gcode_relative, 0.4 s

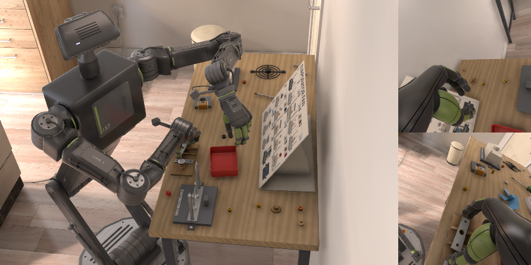R 195 209 887, -18 -6 -98, -34 94 0, 83, tips 15 -3 124, 24 96 125, 6 96 125, -10 40 66, -21 39 60. L 461 182 1083, 0 -1 -100, -95 30 0, 28, tips 15 -25 125, 24 -69 125, 6 -68 125, -10 -40 66, -21 -39 59. Base. Camera 1207 -816 2193, -51 56 -65, 78 62 -7

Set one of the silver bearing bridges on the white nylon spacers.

T1 G91 G1 X-0.3 Y0.1 Z-0.7 A0.0 B0.0 C0.0 S73.2
T1 M100 (thumb) -0.1 4.3 -0.1
T1 M100 (index) 0.0 -6.2 0.0
T1 M100 (middle) 0.0 -5.2 0.0
